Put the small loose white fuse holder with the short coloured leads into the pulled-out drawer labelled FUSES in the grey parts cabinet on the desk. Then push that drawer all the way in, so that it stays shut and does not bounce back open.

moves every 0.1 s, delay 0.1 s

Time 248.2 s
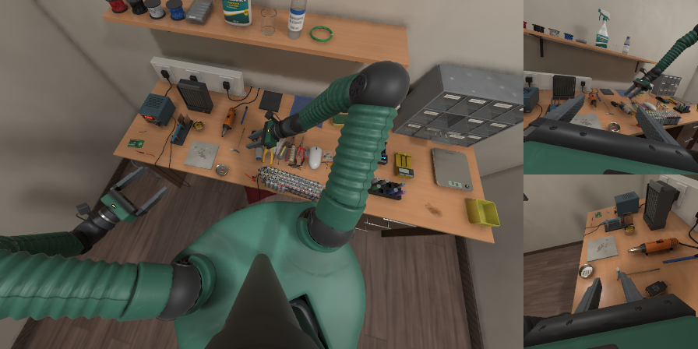C569 R485675357428569510516502599040e556561314 L407646302561512579579503439110e393566237

R479510512500492482500
R477515512500492482500
R476522511500493483500
R475530509499494486500
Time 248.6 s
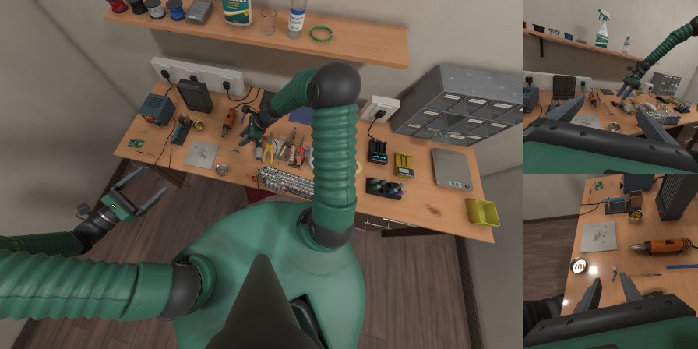C569 R474683363450586502503500600040e530564316 L407646302561512579579503439110e393566237

R477534506499495489500
R483529503500498494500
R491520500501500498500
R498510499
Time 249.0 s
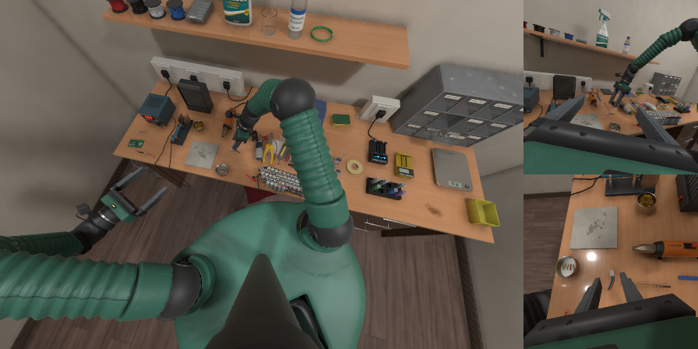C569 R467694365459591499498501600040e519573318 L407646302561512579579503439110e394566236

hold
R501499499500500500500
hold
R501499499
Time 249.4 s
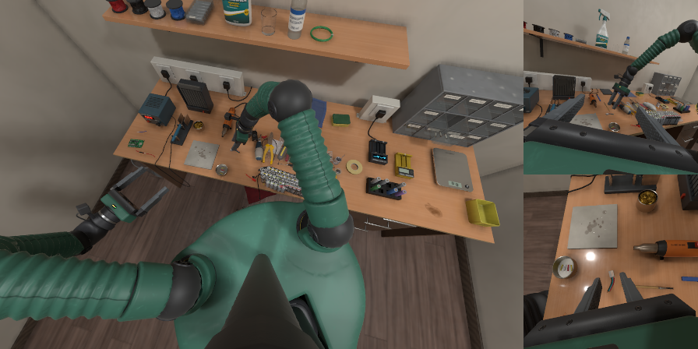C569 R466696365459591499498500600040e518575319 L407646302561512579579503439110e394566237

hold
hold
R502497499
hold
hold
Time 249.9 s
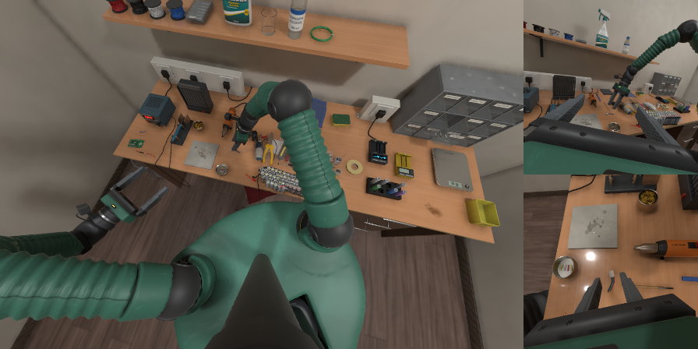C569 R466696365459591499498500600040e518575319 L407646302561512579579503439110e394566237

R501498499
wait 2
R497507500
R493516500
R490522500500499500500
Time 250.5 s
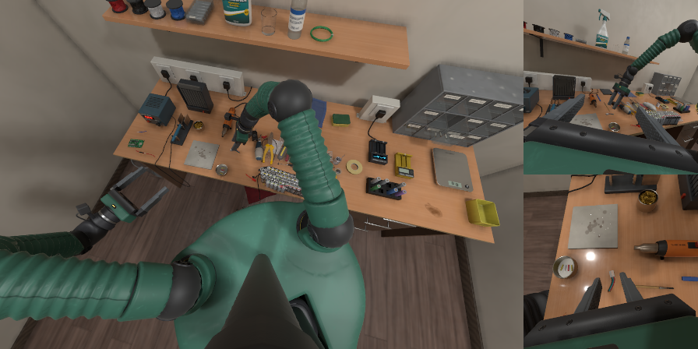C569 R466697365459591499498500600040e517575319 L407646302561512579579503439110e394566237

R490523501
R492519500
R494513499
R497505499
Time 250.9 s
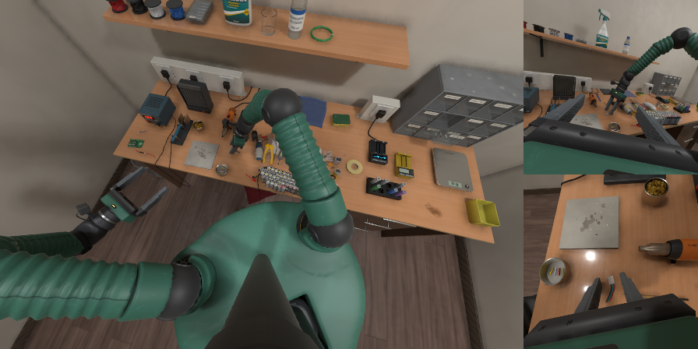C569 R462707365460591498497501600040e514584322 L407646302561512579579503439110e394566236

hold
hold
hold
hold
hold
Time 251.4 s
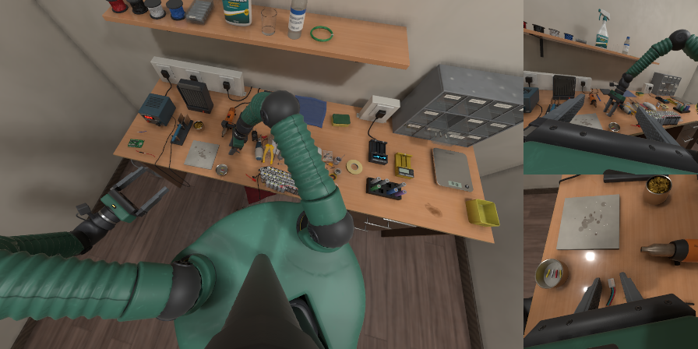C569 R460708365459591499497500600040e513585323 L407646302561512579579503439110e394566237

R501499499500500500460
hold
hold
hold
hold
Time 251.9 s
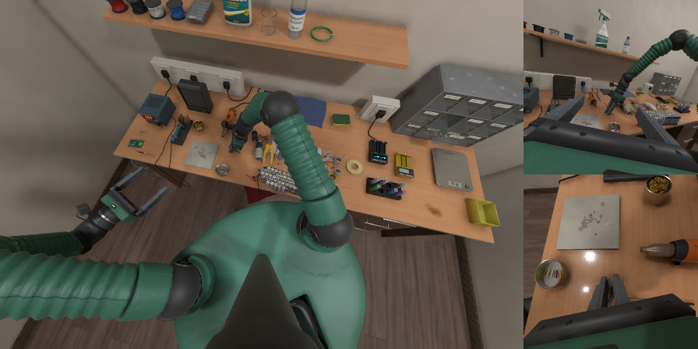C569 R460708365459591499497500600012e513585323 L407646302561512579579503439110e394566237

hold
R501493498
R500483496
R500470493500501500500
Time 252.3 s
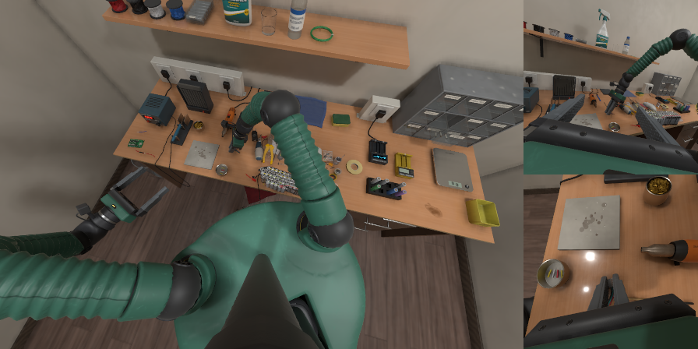C569 R460707364459591499497500600012e514584322 L407646302561512579579503439110e394566236

R501458491500502500500
R505452493500505500500
R512451498500510500500
R518458505499515500500
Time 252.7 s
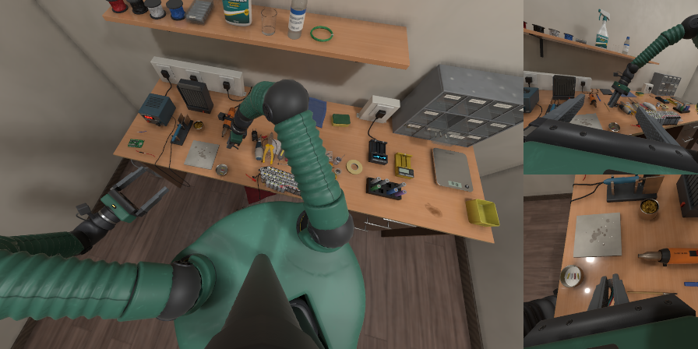C569 R462687362459591503506499600012e516567313 L407646302561512578579503438110e394566237

R522468511499518500500
R523477515500519500500
R524480517500519500500
R525481516500519500500
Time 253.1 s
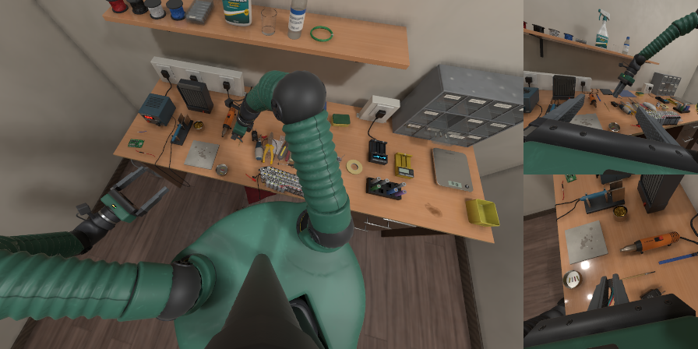C569 R470677367461591512529500596012e519561307 L407646302561512579579503439110e394566237

R525481516500519499500
R525481516500519499500
R525481516500519500500
R525481516500519500500
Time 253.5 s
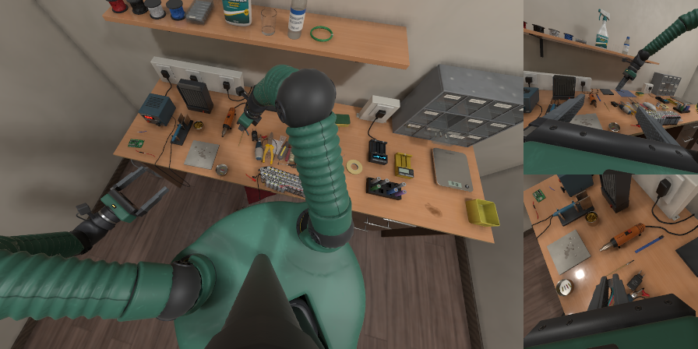C569 R480669374466591522555500584012e520556302 L407646302561512579579503439110e394566237

R525481516500519500500
R525481516500519499500
R525481516500519499500
R525481515501519500500
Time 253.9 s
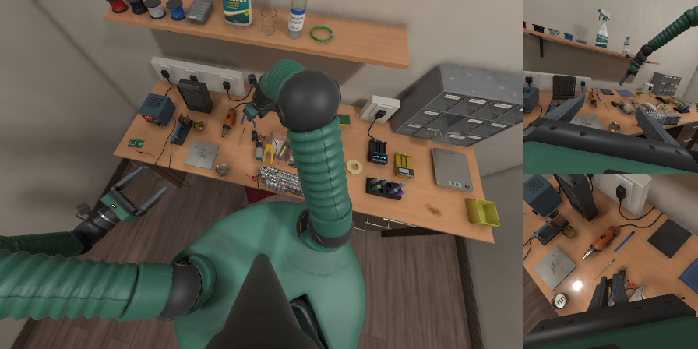C569 R490661381474591531576500565012e520553298 L407646302561512579579503439110e394566237

R524482514501518500500
R521485512500515500500
R515489509500510500500
R509494505500506499500
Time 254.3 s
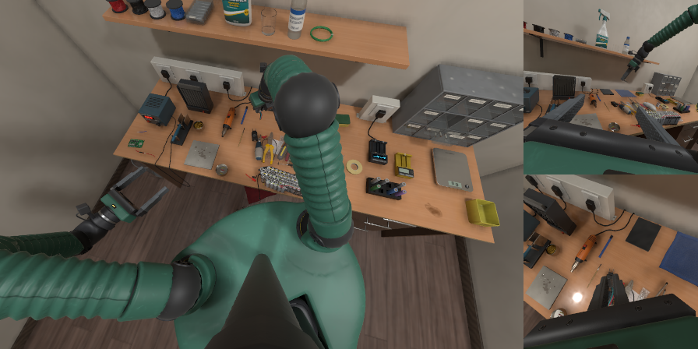C569 R499655387481591536589500545012e518552295 L407646302561512579579503439110e394566237

hold
R502498500
hold
hold
B500498497
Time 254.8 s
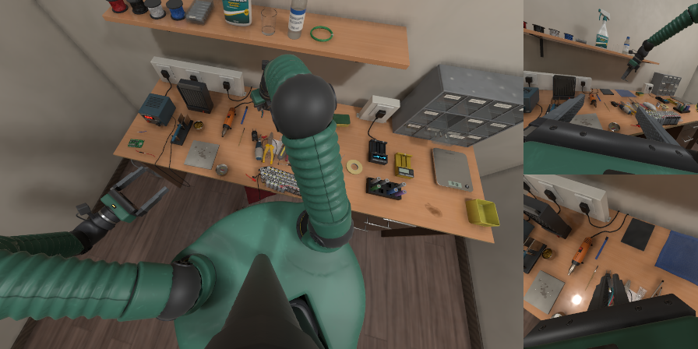C569 R501654388484591537591499542012e517552295 L407646302561512579579503439110e394566237

B498492488
B495483475
B492473462
R508499501500500502500 B490465451
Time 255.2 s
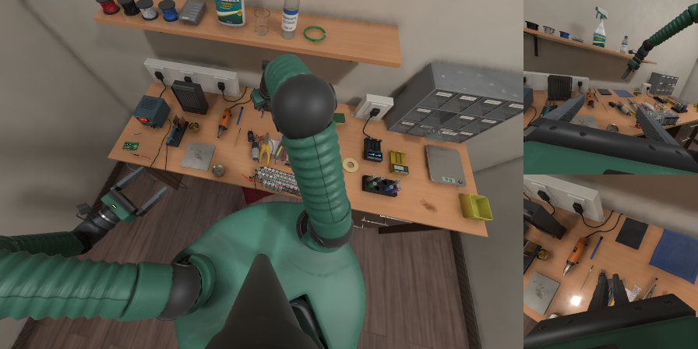C569 R503654388485592537591498542012e524552296 L409647303561511579579503439110e400565240

B488459442
R505499500 B486454435
B485452430
B485451427
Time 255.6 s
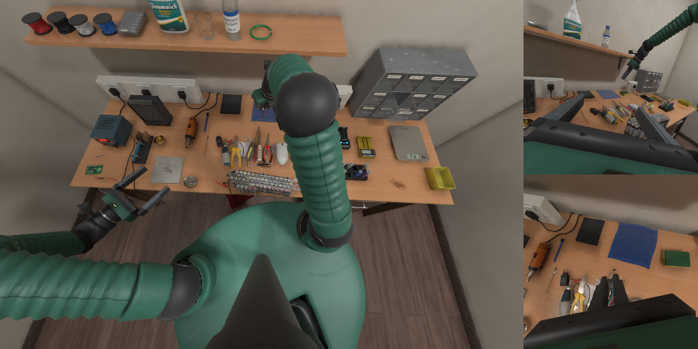C569 R502654388483591537591500542012e524552295 L409646302561512578579503438110e398565240

B484451428
R499498498 B485453431
B487457436
B489462444
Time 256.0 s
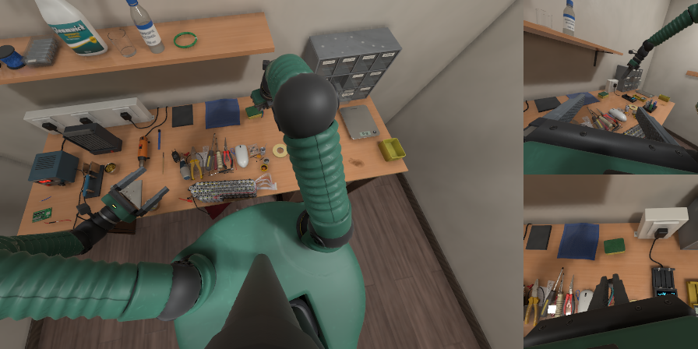C569 R501654388483591537591500542012e517552294 L407646302561512578579503438110e393566236

B490468455
B493476466
B496486478
B499494491
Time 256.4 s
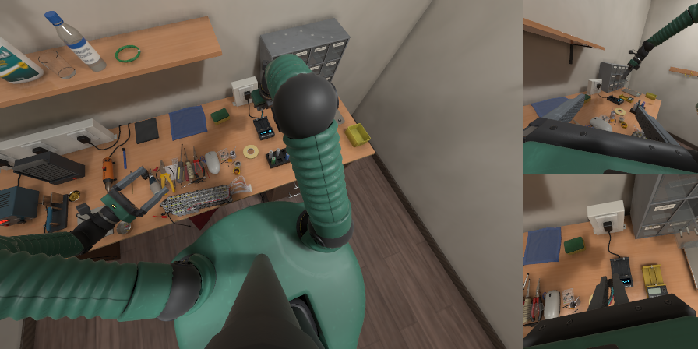C569 R500654387482591537591501542012e515552294 L406646302561512578579503439110e391566236

B500493499
L496500498 B501482501
B502469501
B503457501
